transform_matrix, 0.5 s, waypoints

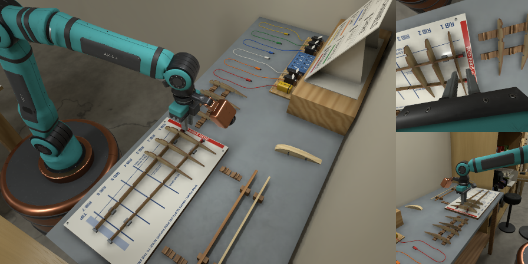R 727 -4 87, -1 -1 -100, 32 95 -1, 20. Camera 953 -601 823, -19 60 -77, 97 26 -4
matrix: -0.946 0.323 -0.006 0.727 0.323 0.946 -0.006 -0.004 0.003 -0.008 -1.000 0.087; gripper: 0.020

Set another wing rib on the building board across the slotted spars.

matrix: -0.946 0.323 -0.003 0.784 0.323 0.946 0.001 0.192 0.003 0.000 -1.000 0.075
